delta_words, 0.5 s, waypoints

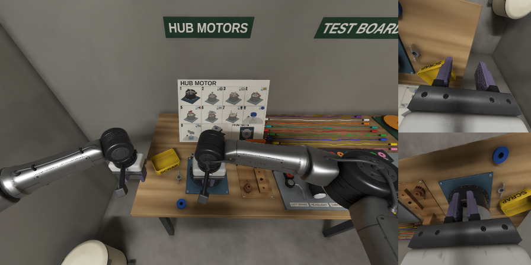R 31 496 258, 1 100 0, -100 1 1, 13. L -227 511 280, 0 100 0, -100 0 1, 48. Base. Head 0 46. Camera 610, 0 72 70, 100 0 0

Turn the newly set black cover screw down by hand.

R down 1 away 32 tipaway 0 L left 1 up 1 ccw 1 B500500500
